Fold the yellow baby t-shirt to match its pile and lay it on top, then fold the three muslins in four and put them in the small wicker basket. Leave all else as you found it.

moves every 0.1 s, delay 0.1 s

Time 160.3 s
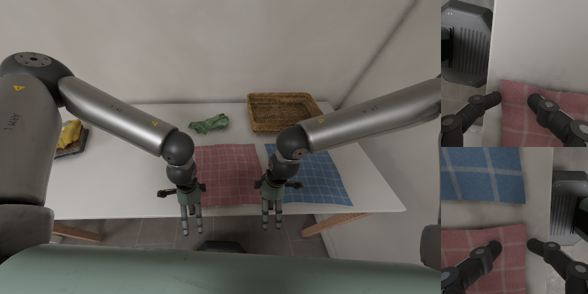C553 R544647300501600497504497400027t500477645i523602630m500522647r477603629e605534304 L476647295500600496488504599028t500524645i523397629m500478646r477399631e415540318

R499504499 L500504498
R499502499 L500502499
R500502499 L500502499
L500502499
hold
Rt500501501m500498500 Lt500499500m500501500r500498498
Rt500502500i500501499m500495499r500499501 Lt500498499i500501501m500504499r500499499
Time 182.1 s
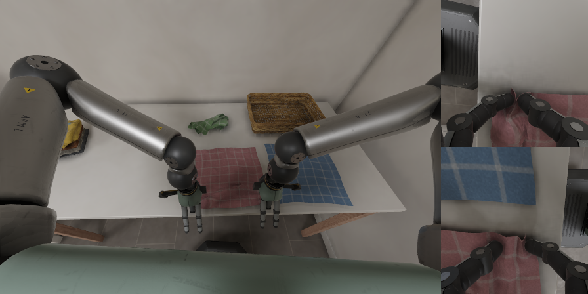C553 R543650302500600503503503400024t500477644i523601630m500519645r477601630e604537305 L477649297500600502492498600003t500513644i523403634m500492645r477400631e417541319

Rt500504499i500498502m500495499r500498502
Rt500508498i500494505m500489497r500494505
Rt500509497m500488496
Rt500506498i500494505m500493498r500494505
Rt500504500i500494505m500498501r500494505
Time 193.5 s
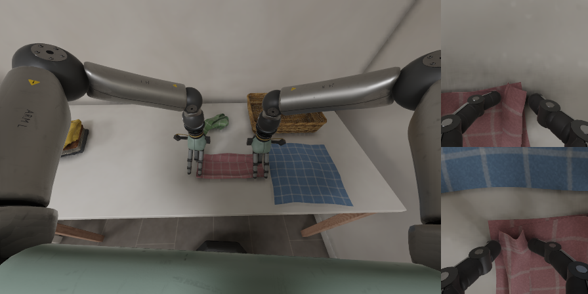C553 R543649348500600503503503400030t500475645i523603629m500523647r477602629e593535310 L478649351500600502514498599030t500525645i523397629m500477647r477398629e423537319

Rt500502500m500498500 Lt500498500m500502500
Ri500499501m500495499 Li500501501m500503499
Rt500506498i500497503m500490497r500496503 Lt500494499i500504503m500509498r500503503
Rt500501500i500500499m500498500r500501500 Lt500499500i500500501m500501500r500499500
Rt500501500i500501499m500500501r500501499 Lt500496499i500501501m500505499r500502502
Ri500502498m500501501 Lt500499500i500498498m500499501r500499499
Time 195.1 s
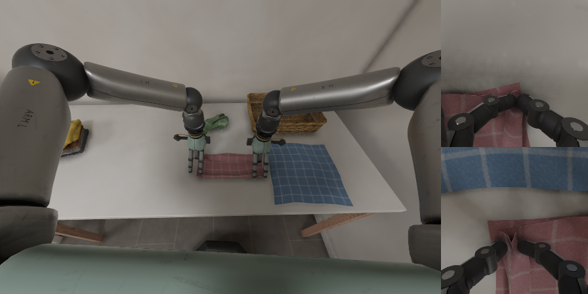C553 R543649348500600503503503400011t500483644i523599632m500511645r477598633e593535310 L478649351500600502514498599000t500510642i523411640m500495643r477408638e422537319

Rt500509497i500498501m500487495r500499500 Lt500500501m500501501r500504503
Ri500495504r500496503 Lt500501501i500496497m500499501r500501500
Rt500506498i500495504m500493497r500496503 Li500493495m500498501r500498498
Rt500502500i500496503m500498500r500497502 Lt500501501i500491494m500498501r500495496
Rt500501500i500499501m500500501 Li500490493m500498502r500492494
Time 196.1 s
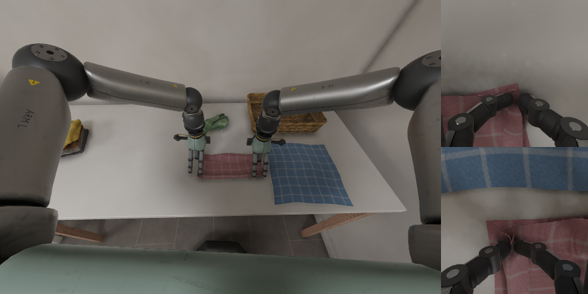C553 R543649348500600503503503400002t500487644i523593637m500507645r477594637e593535310 L478649351500600502514498599004t500513644i523406637m500491646r477404635e422537319

Ri500506495r500505496 L500499499i500496497r500496497
Rm500501501 L500495499t500501500i500497497m500497500r500496496
Ri500506495r500504496 L500491499i500497497m500497501
L500492499500499500500t500505501i500496497m500493501r500497497
Ri500505496r500502498 L501496498500498500500t500509501m500490501r500497498
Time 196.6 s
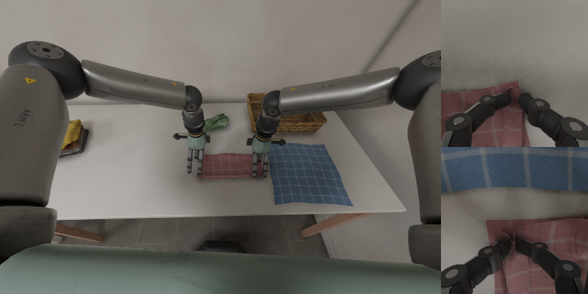C553 R543649348500600503503503400005t500486644i523596635m500509646r477598633e593535310 L478647351500600502514498599007t500513645i523400631m500489646r477400631e422536319

L501499498501498500500t500511500m500488500
L501500498501498500500t500511500m500489500
Ri500502498 L501499498501497500500
Rr500504496 Lt500505500i500498498
Ri500501499 L501499498501498500500
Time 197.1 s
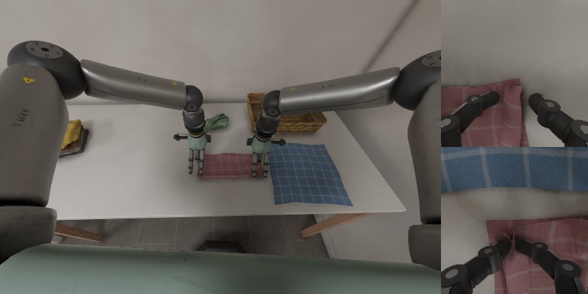C553 R543649348500600503503503400005t500486644i523599632m500509646r477597634e593535310 L478646351500600503510497599033t500526645i523399631m500475647r477397629e422536319

Rt500498501i500504496m500505501 L501500498501498500500
Ri500504496 L500503499
Rm500505500 L500505499
Ri500502498 L500506499
L500506499t500498500i500498498m500502500
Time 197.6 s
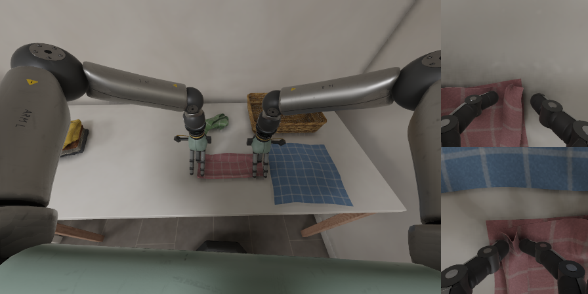C553 R543649348500600503503503400011t500485645i523598633m500513647r477596634e593535310 L479648351500600504508496600036t500527645i523399631m500474647r477397629e422537319

Ri500502498 L500504498t500496499i500499499m500505499r500501501
L499502497t500498500i500498498m500501501r500501500
Ri500502498 L499502497i500498498m500500501r500501500
Ri500503497 L499501497t500496499i500499499m500504499r500501501
L499501497t500499500i500498498m500500501r500498499
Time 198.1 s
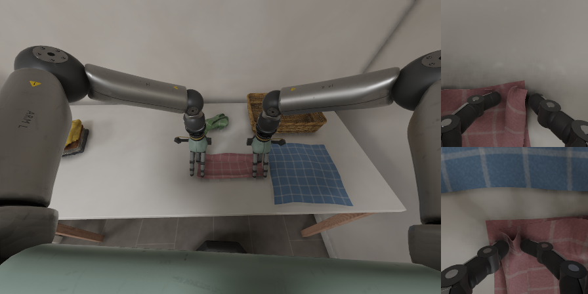C553 R543649349500600503503503400012t500485645i523596635m500514646r477596634e593535310 L479649350500600504508496600030t500525645i523400631m500478646r477399630e422538319

L499501497t500496500m500502501
Ri500505496 L499501497t500496500i500497497m500502501
L499501497t500496500m500502501
L499501497t500496500m500502501
Ri500504496 L499501497t500496500m500502501
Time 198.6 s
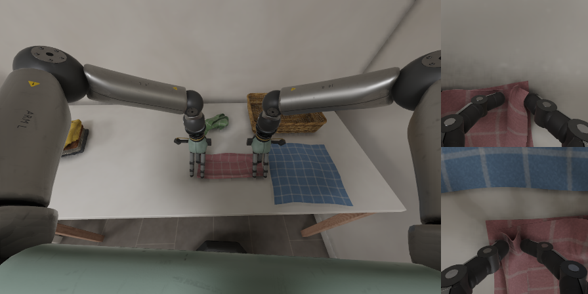C553 R543649349500600503503503400012t500485645i523598633m500514646r477596634e593535310 L479649349500600504508496600021t500520645i523401632m500482645r477398630e422538319

Ri500504496 L499501496t500496500m500502501
Lm500502501
Lt500497499i500497497m500502500
Lt500493498i500500499m500508498r500503502
Lt500490496i500503503m500513495r500507505
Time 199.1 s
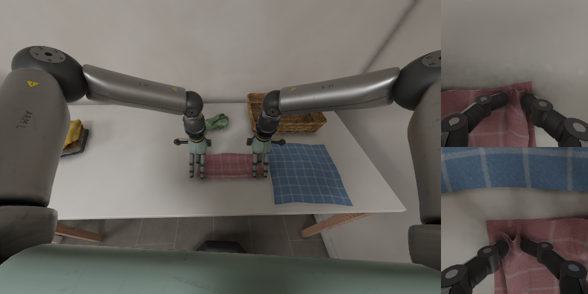C553 R543649349500600503503503400012t500485645i523599633m500514646r477596634e593535310 L479649348500600504508496600012t500516644i523401633m500486645r477398630e421538319

L499500499i500505504r500508507
Lt500492498i500505504m500509497r500506505
Lt500496499i500505504m500504499r500504503
Lt500497500i500504503m500502500
Lt500498500m500500501
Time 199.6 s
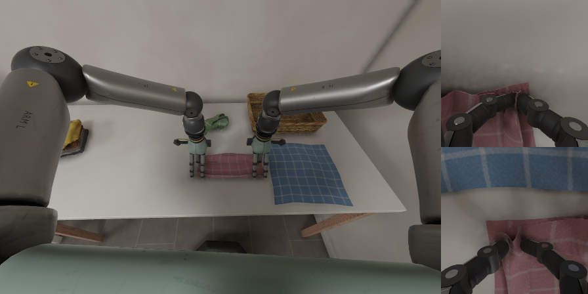C553 R543649348500600503503503400012t500485645i523599633m500514646r477596634e593535310 L478650348500600504508496600000t500511643i523408638m500493643r477409639e421538319

Lt500499500i500499499m500499501r500499499
Li500497498m500499501r500497498
Lt500500501i500495496m500498501r500495496
Lt500501501i500494495r500494495
Li500494495r500494495
Li500493495m500498501r500493495
Lr500493494
Rt500503500m500497500r500506495 Lt500498499i500493495m500502500
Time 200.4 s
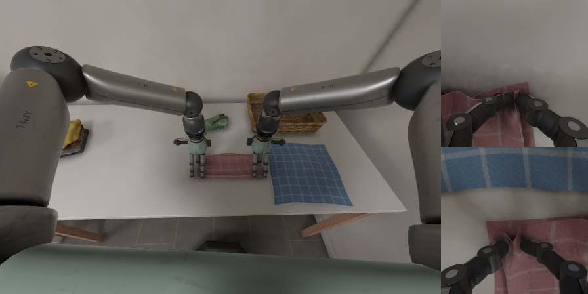C553 R543649348500600503503503400012t500485645i523599633m500514646r477596634e593535310 L478650348500600504508496600002t500511644i523406637m500492645r477406637e421538319

Rt500505500m500496500 Lt500495498i500497498m500507498r500497497
Rt500505500m500496500 Lt500491496i500502501m500512495r500501500
Rt500505500m500495500r500503497 Li500506504r500502502
Rt500505500m500495500 Lt500491496i500506505r500502502
Rt500505500m500495500 Li500503502r500501501
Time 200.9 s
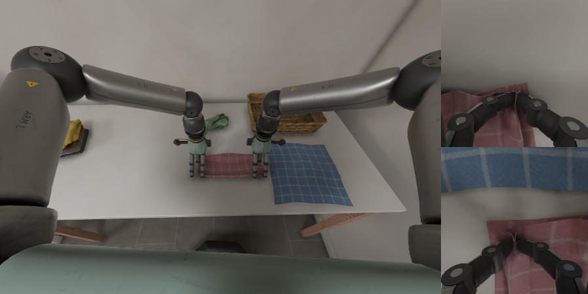C553 R543649348500600503503503400002t500490645i523599633m500509647r477601630e593535310 L478650348500600504508496600000t500510644i523409639m500493645r477409638e421538319

Rt500505500m500495500 Lr500502501
Rt500506499m500494499 Li500501500
Rt500502499m500493499 Li500503502r500501501
Rt500506497i500503497m500492496 Li500504503r500504502
Rt500511495i500501499m500486493r500500499 Li500505503
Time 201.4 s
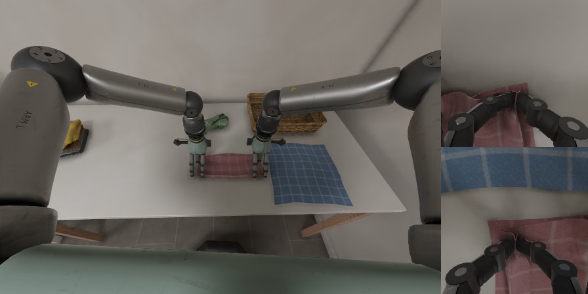C553 R543649349500600503503503400000t500490646i523599633m500508648r477599632e593535310 L478650348500600504508496600000t500510644i523412640m500493645r477411640e421538319

Rt500515493i500497502m500480490r500497503 Li500501501r500503502
Ri500495504r500494505 Li500499499r500504502
Ri500495504r500494504 Li500499499
R499496498i500497502r500494504 L500496498500499500500i500499499r500502501
R499488495499500500500i500498501r500496503 L500488495499497500500i500502501r500503501
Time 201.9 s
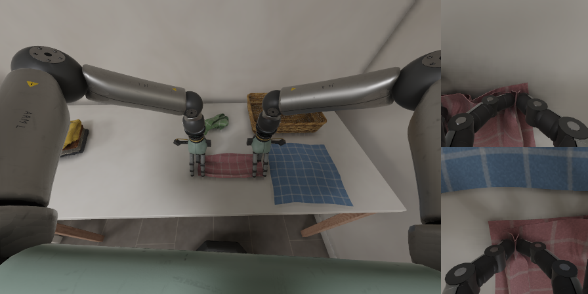C553 R543649348500600503503503400000t500491646i523592638m500508647r477592638e593535310 L478649348500600504508496600000t500510644i523414642m500493645r477417643e421538319

R500482494499501500500i500498501r500494504 L499481493499496499500i500503502r500503501
R500479493499501500500i500497502 L499478492499496499500
R499479493i500495503r500498501 L499479493498496500500i500502501r500503501e500487497
R499480494499501500500r500499500 L499480494498496501500i500500499r500503501
R500484495r500499501 L500483494i500499499
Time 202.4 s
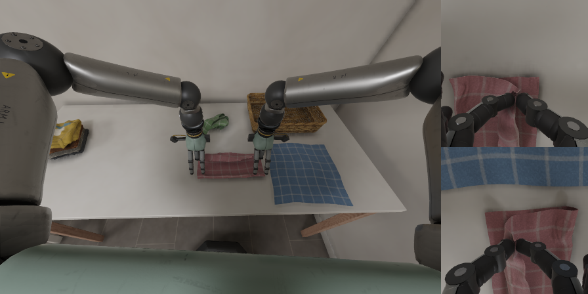C553 R543639346500600501502501400000t500491646i523587641m500508647r477586641e595530308 L478639345500600501500499600000t500510644i523417643m500493645r477421644e419532317

R500492497499500500500i500498501r500497502 L500491496499499500500i500501500
Ri500498501 Li500504502
Ri500497501r500501499
Rr500501499 Li500504502
Ri500497501r500501499
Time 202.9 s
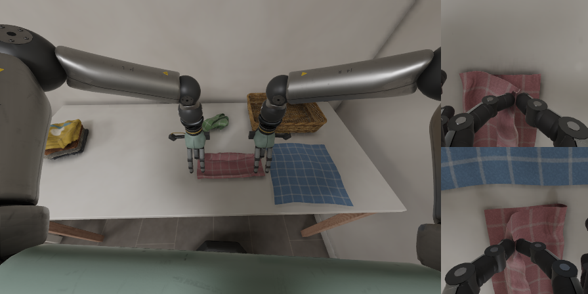C553 R543636345500600500502500400000t500491646i523582643m500508647r477585642e596528307 L478636344500600500499500600000t500510644i523420644m500493645r477422645e418530316

R500493494i500496502r500498501 L500493495
R499480486501500500500r500497501e505486493 L499480486502500500500
R499470480503500500500r500497502 L498470479i500501500
R499466476503500500500r500497501 L498466477502500500500
R499466477502500500500r500497501 L499467477502500500500
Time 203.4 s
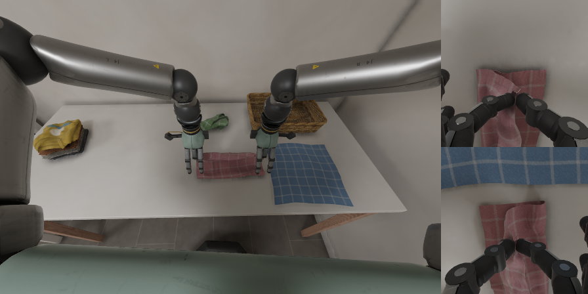C553 R542627339500600503502503400000t500491646i523578645m500508647r477583643e599523304 L478627338500600502499498600000t500510644i523422645m500493645r477422645e415525314

R499468479502500500500r500499500 L499468478502500500500
R499467480502500500500r500497501 L499467480502500500500e493479488
R499464481503500499500 L499464482503500500500e496470483
R499462482503500499500 L499462483504500500500e498466480
R499461483503500500500 L500461483504500500500e497470480
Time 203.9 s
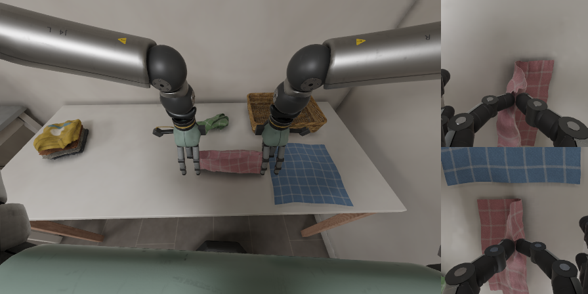C553 R542609328500600508502508400000t500491646i523578645m500508647r477578645e605512295 L477609327500600508499492600000t500510644i523422645m500493645r477422645e410512307

R500462483503500500500 L500461483503500500500e496476481
R499463484503500500500e504478479 L499462484503500500500e497474477
R499463486503500500500e501472474 L499463485503500500500e498471474
R499465487503500500500e500474475 L499466487503500500500e498476477
R500468488502500500500e501482480 L500468489502500500500
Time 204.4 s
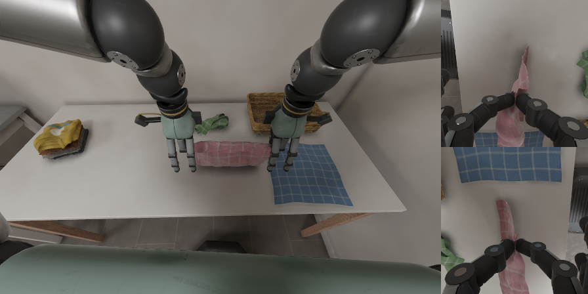C553 R541588321500599514502514401000t500491646i523578645m500508648r477578645e608499283 L477588320500599515499485599000t500510644i523422645m500493645r477422645e408496294

R499469491502500500500 L500469491502500500500
R500476496 L500476495
R500490503501500500500 L500490502
R500504511500500500500 L500504511
R500514517499500500500 L500514518
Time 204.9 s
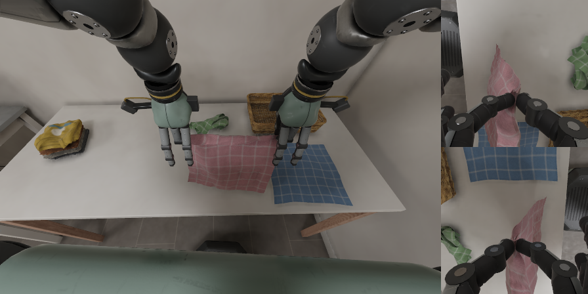C553 R541577320499598518502518402000t500491646i523578645m500508648r477578645e608493276 L477577319500598517499483598000t500510644i523422645m500493645r477422645e406490287

R499518520499500500500 L499518520499500500500
R499519520499500500500 L499519520498500500500
R499518519499500500500 L499518519
R499517519499500500500 L499518519499500500500
R500518519499500500500e490508515 L500518519e509509513
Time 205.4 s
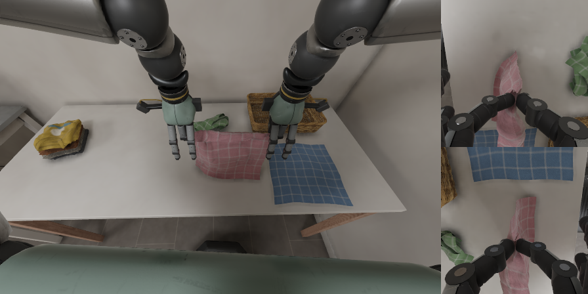C553 R541587330500599514502514401000t500491646i523578645m500508648r477578645e605498284 L477587329500599515499485599000t500510644i523422645m500493645r477422645e409496294

R499520520499500500500e489509515 L500520520499500500500e509510513
R499521520499500500500 L499521520499500500500e509512514
R499521520499500500500 L499521520499500500500
R500520520499500500500e493518518 L500520520499500500500
R500521520499500500500 L499521520499500500500e507520516
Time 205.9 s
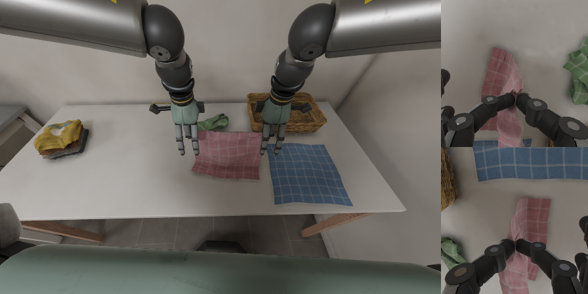C553 R541599342500599512502512401000t500491646i523578645m500508648r477578645e600503292 L476599341500599512499488599000t500510644i523422645m500493645r477422645e413502301

R500521520499500500500 L500521520499500500500
R499520520499500500500 L499521519499500500500
R499520519499500500500 L499520519499500500500
R499521519499500500500 L500520519499500500500
R500521520499500500500 L500521520499500500500
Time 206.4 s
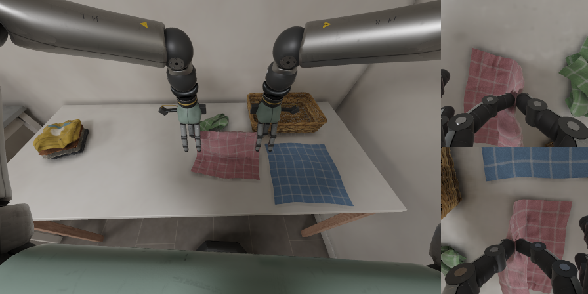C553 R541610353500600508502508400000t500491646i523578645m500508648r477578645e595511300 L476610352500600509499491600000t500510644i523422645m500493645r477422645e417510308

R500520520499500500500 L499521520499500500500
R499515513499500500500 L500515513498500500500
R500505500497500500500 L500504500497500499500
R500496492497500500500 L500496492498500499500
hold
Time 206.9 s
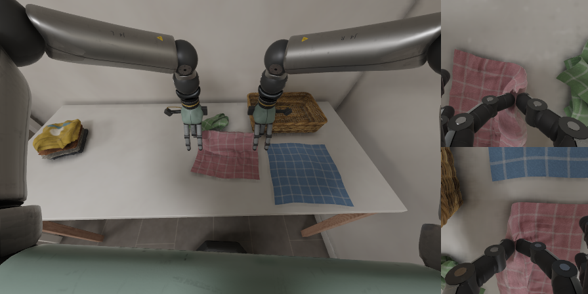C553 R541618359500600504502504400000t500491646i523578645m500508647r477578645e589517305 L476618358500600504499496600000t500510644i523422645m500493645r477422645e421516312

R500498497
hold
hold
hold
hold
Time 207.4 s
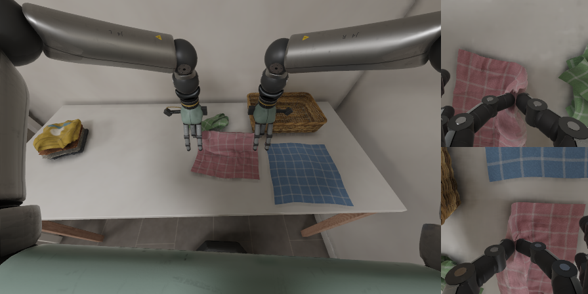C553 R541618358500600503502503400000t500491646i523578645m500508647r477578645e589517306 L476618357500600504499496600000t500510644i523422645m500493645r477422645e421516312

hold
R500499498 L500499498
hold
hold
hold
R499504490499502500500 L500505494499501500500
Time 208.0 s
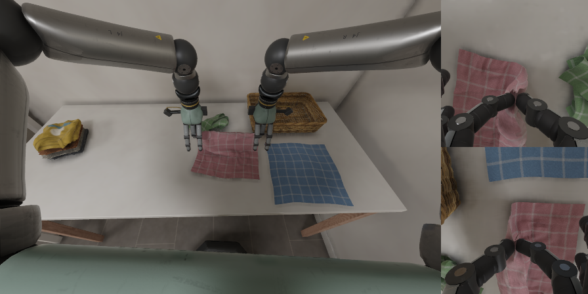C553 R541618358500600503502503400000t500491646i523578645m500508647r477578645e589517306 L476618357500600504499496600000t500510644i523422645m500493645r477422645e421516312

R498510480499504500500 L499510489498503500500
R499513477499504500500 L499512487498504500500
R499512478498504501500e506505500 L499512486499504500500
R498512478498504501500 L499513487499504500500
R499513478498504500500 L498513487499504500500
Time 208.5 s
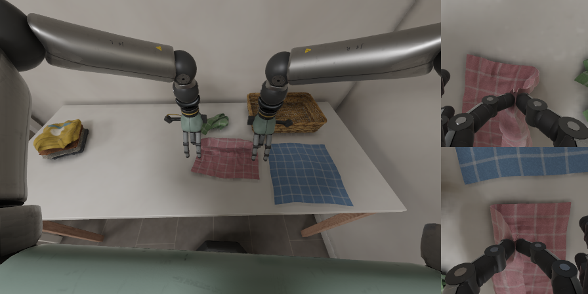C553 R540623349500600501495501400000t500491646i523578645m500508647r477578645e593519305 L476624352500600501505499600000t500510644i523422645m500493645r477422645e419519313

R499515479498503500500 L498514486498503500500
R498515481499502500500 L498515485498502500500
R498515481499501500500 L498515485499502500500e501506502
R498515481498501500500 L498516484499502500500
R499515482498501500500 L498515484499501501500
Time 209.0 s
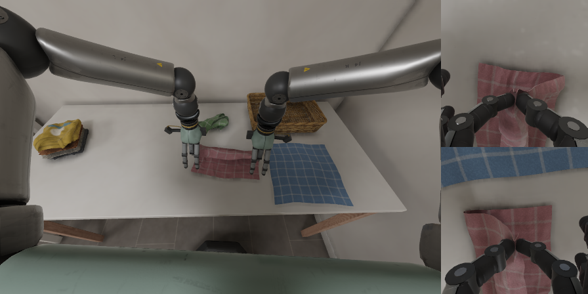C553 R539632338500600498491498400000t500491646i523578645m500508647r477578645e596523306 L475632344500600498510502600000t500510644i523422645m500493645r477422645e418522314

R499516483498501500500 L498516485498501501500
R499516486 L498516488
R499516489499501500500 L498516490499500500500
R500516491 L498516491499500500500
R500515492499500501500e498508503 L498515492499500500500
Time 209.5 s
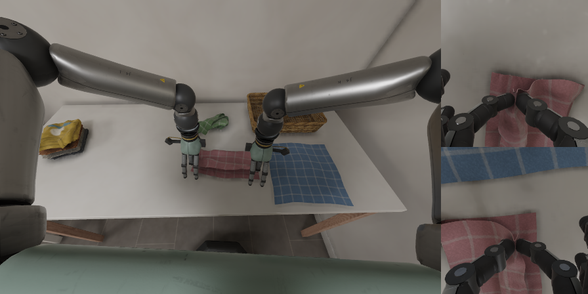C553 R539641331500600495489495401000t500491646i523578645m500508647r477578645e596529307 L474641338499600496511504599000t500510644i523422645m500493645r477422645e417527315

R500510494 L499509495
R500502498500500500500 L500502498
hold
hold
hold
hold
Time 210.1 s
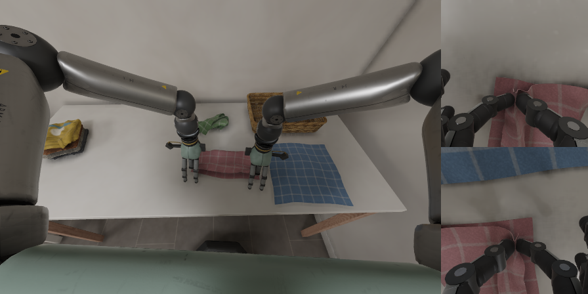C553 R539644329499600495489494401000t500491646i523578645m500508647r477578645e596531308 L474644336499600495511505599000t500510644i523422645m500493645r477422645e417530316

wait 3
R500502498501500500500 L499502497501500500500
R500505496502500500500 L499505496502500500500
R501506494503500500500 L498506495502500499500
R501505494503500500500 L498505495502500499500
R501506496503500499500 L498506496503500500500
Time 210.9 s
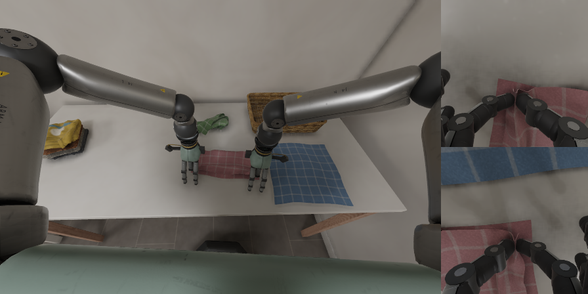C553 R539647328499600498489498401000t500491646i523578645m500508647r477578645e597532308 L473647335500600497511503599000t500510644i523422645m500493645r477422645e416531316

R501506498503500499500m500481491 L499506498504500500500
R500504498503500500500t500509495i500506497m500487493r500506497 L500504498t500495498i500493497m500507497r500493497
R500501497t500505498i500517490m500493497r500517491 L499501497501500500500t500500499i500483491m500500501r500483491
R500500497t500497499i500518489m500502499r500518489 L499500497t500507501i500485491m500492502r500481489
R500500497t500499499m500500499r500515490 L499500497t500504501i500487491m500494502r500485490
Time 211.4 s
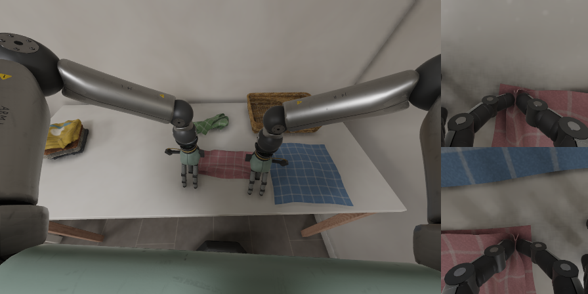C553 R539649327500600502489502401000t500491646i523588640m500508647r477589640e597534308 L473649334500600502511498599001t500511644i523412640m500493645r477412640e416532316

R500500497t500496499i500512491m500503499 L499500497t500508501i500490492m500491501r500490492
R500500497t500498500m500501500r500506495 L499499497t500505501i500490492m500496501r500493494
R500500497t500494500m500504500 L499500497t500509501m500493501
R500499497t500496500m500502500 L499500497t500506501m500496501
R501499497t500492500m500505500r500504496 L499500497t500509501i500499499m500492501
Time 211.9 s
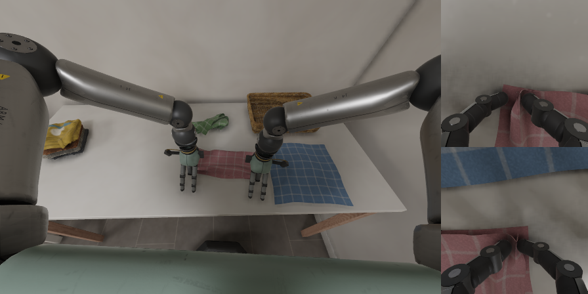C553 R539649326500600502489502401006t500487645i523602630m500511646r477598633e597534308 L472649333500600502511498599015t500518645i523398630m500485646r477398630e415532316

R501500497t500495500m500502500 L499500497t500506501m500494501
Rt500495500m500505500 L499500497t500509501m500494500
R500499497t500498500m500503500r500505496 L499500497t500506500
R500499497t500494500m500506500 Lt500508500m500493500
Rt500491500m500508500 L500500498t500509500
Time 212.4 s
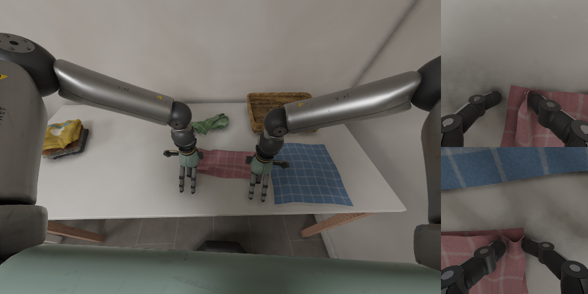C553 R540649325500600502489502401017t500481645i523603629m500516646r477599633e598534308 L472649332500600502511498599031t500526645i523398629m500478647r477398629e414532316

R500500498t500491500m500509500 L500500498m500495500
R500497498t500494500m500507500r500502498 L500498498
R500485499499500500500 L500486499m500497500
R499473500 L501473499t500498500m500499500e498483495
R499468499499500500500r500502498 L501467499499500500500t500495500m500501500e498478493
